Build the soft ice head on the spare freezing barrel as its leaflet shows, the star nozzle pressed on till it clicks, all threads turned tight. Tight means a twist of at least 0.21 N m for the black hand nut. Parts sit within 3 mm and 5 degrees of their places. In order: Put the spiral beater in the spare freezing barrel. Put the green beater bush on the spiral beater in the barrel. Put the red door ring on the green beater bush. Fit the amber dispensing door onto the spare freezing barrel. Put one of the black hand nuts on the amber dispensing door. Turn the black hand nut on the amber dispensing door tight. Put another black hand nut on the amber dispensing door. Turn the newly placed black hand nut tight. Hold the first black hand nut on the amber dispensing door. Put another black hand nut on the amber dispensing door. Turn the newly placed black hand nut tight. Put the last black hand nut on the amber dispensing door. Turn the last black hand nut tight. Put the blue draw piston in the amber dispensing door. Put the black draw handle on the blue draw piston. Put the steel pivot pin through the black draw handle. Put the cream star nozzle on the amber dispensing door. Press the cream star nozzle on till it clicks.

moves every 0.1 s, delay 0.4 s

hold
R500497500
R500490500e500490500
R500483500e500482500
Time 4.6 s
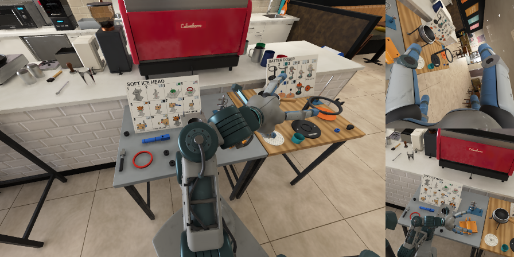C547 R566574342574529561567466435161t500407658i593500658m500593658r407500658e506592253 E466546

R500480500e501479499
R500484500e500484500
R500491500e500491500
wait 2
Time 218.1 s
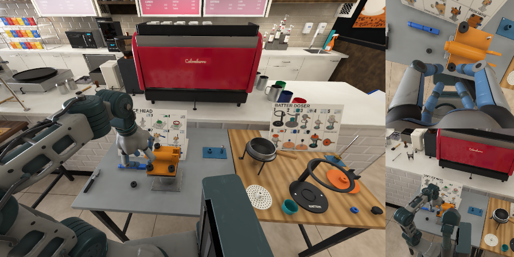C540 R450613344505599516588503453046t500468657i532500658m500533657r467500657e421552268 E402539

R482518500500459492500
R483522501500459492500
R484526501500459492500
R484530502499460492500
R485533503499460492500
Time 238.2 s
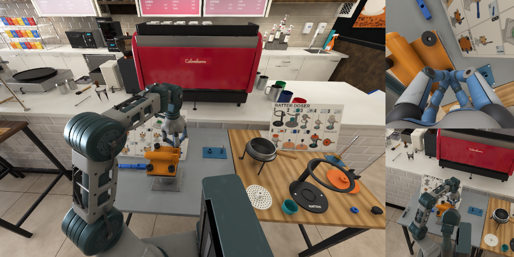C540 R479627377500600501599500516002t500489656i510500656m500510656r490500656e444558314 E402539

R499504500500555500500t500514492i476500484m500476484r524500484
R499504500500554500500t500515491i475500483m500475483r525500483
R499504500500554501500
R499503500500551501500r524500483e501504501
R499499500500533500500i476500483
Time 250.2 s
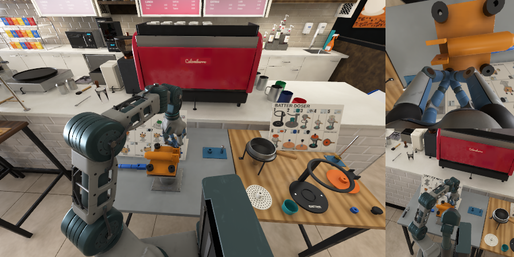C540 R479628377500600501453500588000t500490655i509500655m500510655r491500655e444558314 E402539

R500507500500555501500m500473481r526500481
R500507500500555500500t500516490i474500482r526500482
R499507500499555500500m500474482
R499507500499555501500
R499507500500555501500
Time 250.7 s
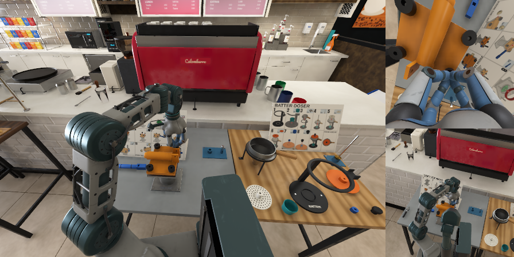C540 R479628377500600500549500587000t500490655i509500655m500509655r491500655e444558314 E402539

R499507500500555501500
R499507501500555501500
R499507501500554500500
R498507501500554500500
R498507501500555501500
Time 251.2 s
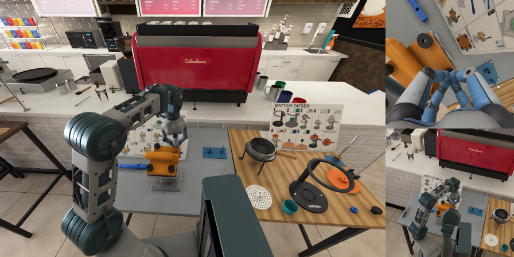C540 R479628377500600501600500506000t500490655i509500655m500510655r491500655e444558314 E402539

R498507502500555501500
R498507502500555500500e499504501
R499507502500554500500e499505500
R498506501500551501500
R499500502500533501500
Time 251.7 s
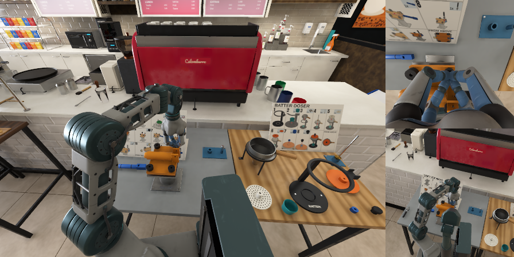C540 R479628377500600500559500420000t500490655i509500655m500510655r491500655e444558314 E402539

R499494502500509500500
R499493501500479500500
R500496499500456500500r525500482
R500500500500446500500i475500482
R500500500500444500500
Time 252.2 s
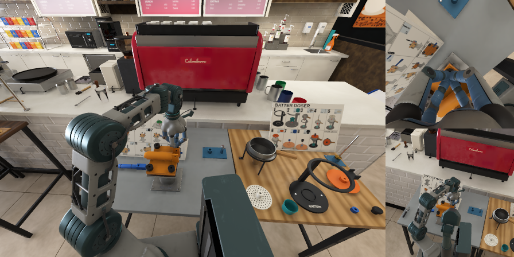C540 R479628377500600500486500401000t500490655i509500655m500510655r491500655e444559314 E402539

R500500500500444500500r525500483
R500500500500448500500
R500500500500467500500t500510494i482500489m500482489r518500489
R500500500500487500500t500504498i491500495m500491495r509500495
Rt500498501i501500500m500500499r499500500
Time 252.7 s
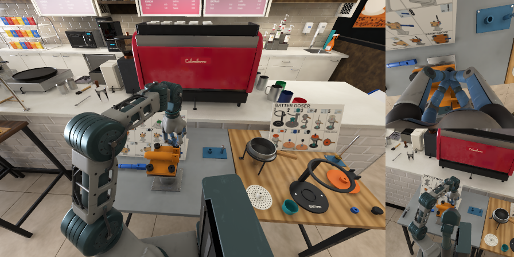C540 R479626377500600500563500423000t500490655i509500655m500510655r491500655e444558314 E402539

Rt500498501m500500499
Rm500500499
Rt500495500i504500500m500503500r496500500
Rt500488501i512500501m500512501r488500501
Rt500484501i518500501m500517501r482500501
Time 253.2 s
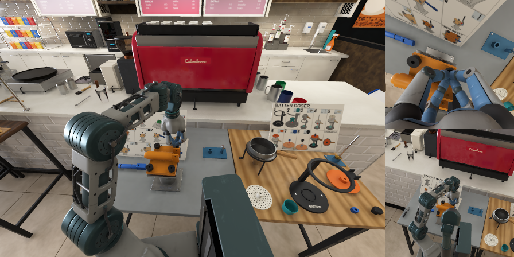C540 R479626377500600500589500454005t500488656i511500656m500512656r489500656e444558314 E402539

Rt500487501m500515501
hold
Rt500498500
Ri501500500r499500500
R500501499
R500505499t500501500i499500500m500499500r501500500
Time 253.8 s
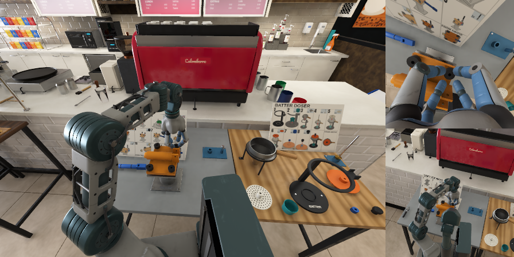C540 R479626377500600500589500454038t500471657i528500657m500528657r472500657e444558314 E402539

R500510500
R500511501
R500510500
R500506500
hold
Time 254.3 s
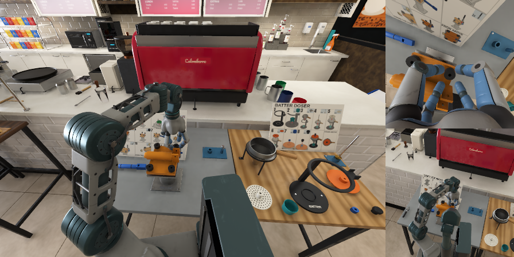C540 R479628377500600500589500454040t500471657i529500657m500530657r470500657e444558314 E402539

R500500500
hold
Rt500506500i495500500m500495500r505500500
Rt500512500i489500500m500489500r511500500
Ri489500500m500489500r511500500
Rt500504498i494500498m500494498r506500498
Rt500511493i484500491m500482490r518500490
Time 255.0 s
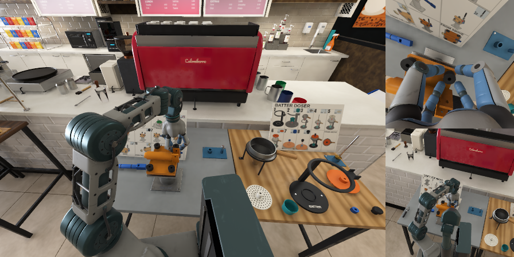C540 R479631377500600500589500454039t500471657i529500657m500529657r471500657e444559314 E402539

Rt500520487i471500481m500470480r531500480
R500500500500502500500t500519489i474500484m500472483r529500482
R500499500500511500500t500520488i471500481m500470480r532500479
R500499500500519500500t500523486i468500478m500466477r535500476
R500499500501515500500t500522487i469500479m500467478r534500477
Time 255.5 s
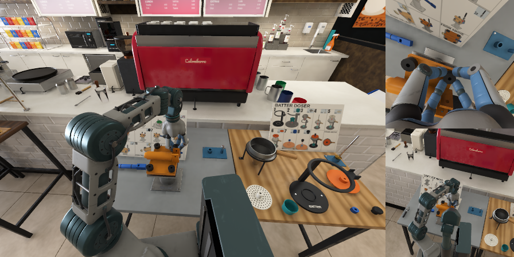C540 R479631377500600500589500454024t500479657i521500657m500522657r478500657e444559314 E402539

Rt500517491i475500485m500473484r527500483
Rt500520489i471500482m500470481r531500480
Rt500522487i468500478m500466477r535500476
R500499500500502500500t500525485i464500474m500463473r538500472
R500499500500509500500
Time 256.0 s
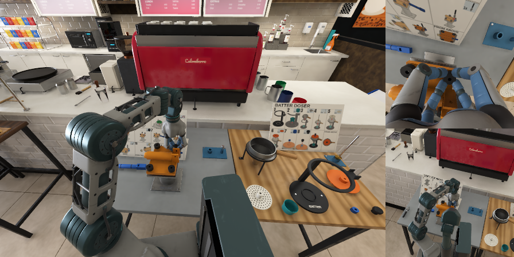C540 R479631377500600500579500438021t500480656i519500656m500521656r479500656e444559314 E402539

R500499500500515500500
R500499500500512500500
hold
hold
Rt500519489i472500482m500471481r530500481
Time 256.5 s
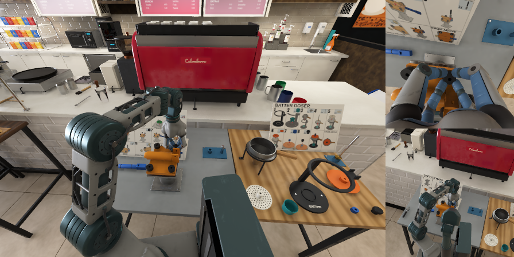C540 R479631377500600500573500431021t500480656i519500656m500520656r479500656e444559314 E402539

Rt500507497i490500495m500489495r511500495
Rt500499500i501500500m500501500r499500500
Rt500497500i503500500m500503500r497500500
Rt500495500i505500500m500505500r495500500
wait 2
Rt500498500i503500500m500502500r498500500
R500500500500497500500t500498501i503500501m500502501
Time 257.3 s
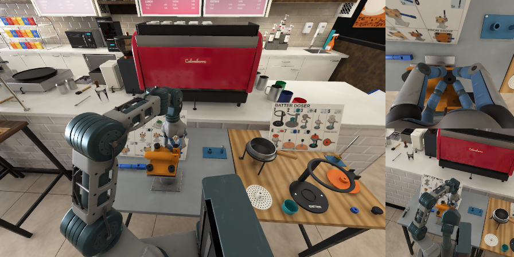C540 R479631377500600500568500426027t500477656i522500656m500523657r476500657e444559314 E402539

R500500500500481500500t500497501i503500501r498500501
R500500500500467500500m500502501
R500500500500474500500
R500500500500489500500
Ri501500500
hold
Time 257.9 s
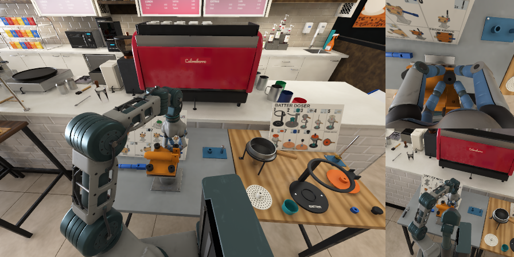C540 R479631377500600500575500434036t500473657i527500657m500528657r472500657e444558314 E402539

Rt500506500i495500500m500494500r506500500
Rt500512500i489500500m500488500r512500500
Rt500511500i489500500m500489500
Rt500506497i490500496m500489495r512500495
R500500500t500515490i478500486m500474484r526500484
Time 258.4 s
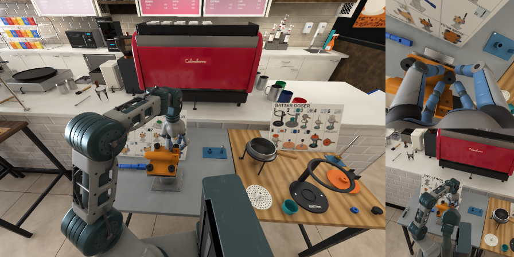C540 R479631377500600500589500454038t500471657i529500657m500529658r471500658e444558314 E402539

Rt500520486i470500479m500466477r534500477
R500499500500503500500t500523485i467500476m500464474r537500473
R500498500500519500500t500524485i465500475m500462472r539500471
R500498500500534500500
R500498500501527500500i465500475m500462472
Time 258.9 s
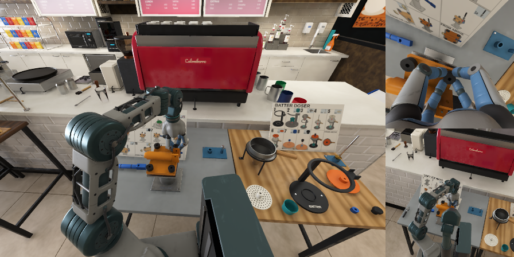C540 R479631377500600500589500454023t500479656i520500656m500521657r478500658e444558314 E402539

hold
hold
hold
hold
Rt500518490i472500482m500470480r531500480
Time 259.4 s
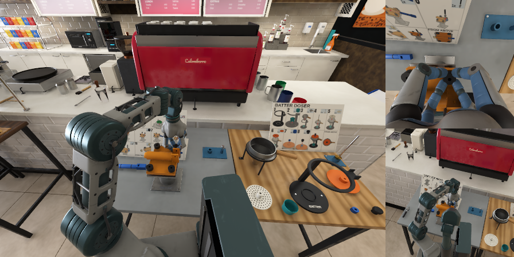C540 R479632377500600500568500426021t500480655i519500656m500520657r479500657e444558314 E402539

Rt500506497i490500495m500489495r511500495
Rt500499500i501500500m500501500r499500500
Rt500497500i503500500m500503500r497500500
Rt500496500i504500500m500504500r496500500
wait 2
Rt500498501i503500501m500503500r497500500
R500500500500497500500t500497501i504500501m500503500
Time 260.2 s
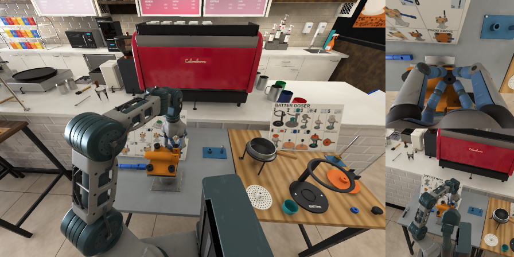C540 R479631377500600500568500426027t500478656i522500656m500524657r476500658e444558314 E402539

R500500500500481500500m500503500
R500500500500467500500t500497501i503500501r498500500
R500500500500474500500r499500500
hold
R500500500499498500500
hold
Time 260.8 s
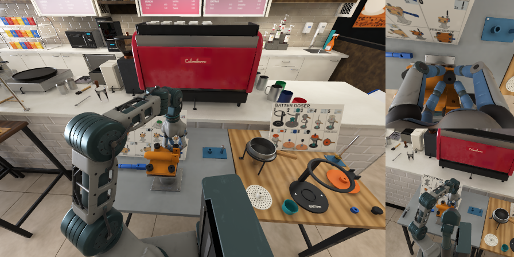C540 R479631377500600500575500434036t500473657i527500657m500528657r472500657e444558314 E402539

hold
R500500499t500506500i494500500m500495500r506500500
Rt500512500i489500500m500489500r512500500
Rt500503499i495500498m500495498r505500498
Rt500511494i482500491m500482491r518500491
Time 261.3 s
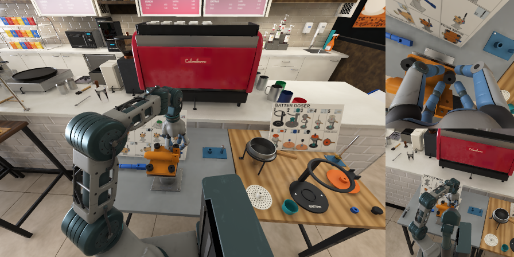C540 R479631377500600500589500454039t500471657i528500657m500529657r471500657e444558314 E402539

Rt500519488i470500481m500470481r531500480
Rt500518490i472500483m500472483r530500482
R500499500501503500500t500518490i471500482m500471483r531500481
R500498500501520500500t500520488i468500479m500468479r534500478
R500498500500534500500t500523487i465500476m500464476r538500474
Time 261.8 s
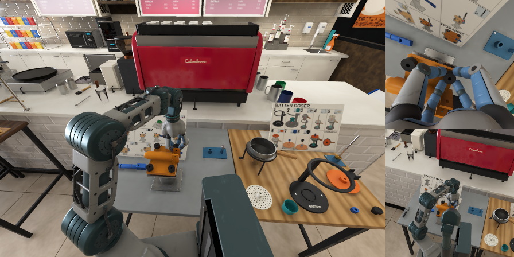C540 R479631377500600500589500454025t500478656i521500656m500522656r477500657e444558314 E402539

R500498500500527500500t500524486i463500474m500463474r539500472
hold
Rm500462474
R499498500500501500500
hold
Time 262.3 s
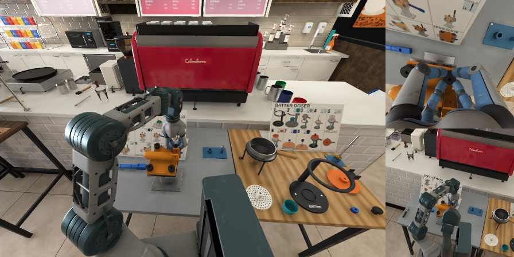C540 R479631377500600500574500433023t500480655i520500656m500521656r478500656e444558314 E402539

hold
Rt500517491i472500483m500470482r531500481
Rt500506497i490500495m500489495r511500495
Rt500499500i501500500m500501500r499500500
Rt500497500i503500500m500503500r497500500
Rt500496500i504500500m500504500r496500500
hold
Rt500499500
Rt500498501i503500500m500502500r498500500
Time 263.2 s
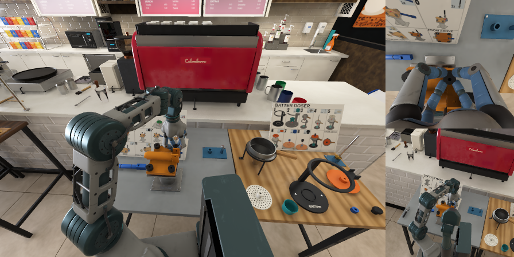C540 R479631377500600500568500427025t500479655i521500656m500522656r477500657e444558314 E402539

R500501499500497500500t500496502i504500501m500503501r497500501
R500501500500481500500i504500501
R500500500500467500500t500496501i503500501
R500500500500474500500m500502500r498500500
R500500500500489500500i502500500m500501500
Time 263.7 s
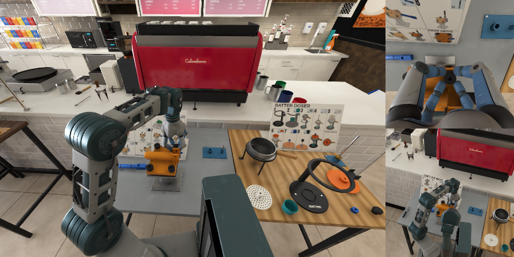C540 R479631377500600500568500426033t500475656i525500656m500527656r473500657e444558314 E402539

hold
Ri501500500
Rt500505500i495500500m500495500r506500500
Rt500511500i489500500m500489500r511500500
Rt500511500i489500500m500489500r511500500
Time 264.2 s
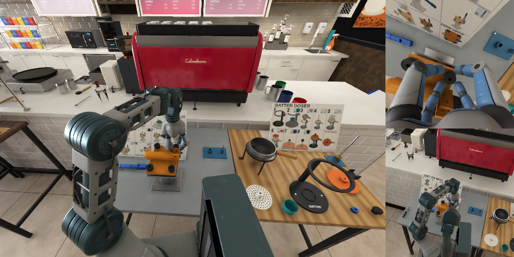C540 R479631377500600500589500454040t500470657i529500657m500529657r470500657e444558314 E402539

Rt500502499i495500498m500495498r505500498
Rt500509494i485500491m500483490r517500490
R500500500t500518488i471500481m500469480r531500480
R500499500500504500500t500517490i474500484m500472483r529500482
R500498500500520500500t500518490i472500482m500469480r531500480
R500498500500534500500t500520489i468500479m500466477r535500477
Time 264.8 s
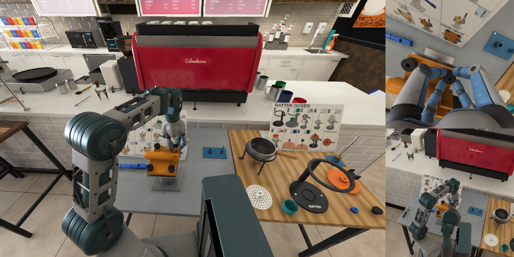C540 R479631377500600500589500454026t500478658i522500658m500523658r477500658e444558314 E402539

R500498500501527500500t500523486i465500475m500462473r538500473
hold
R500498500500503500500
hold
hold
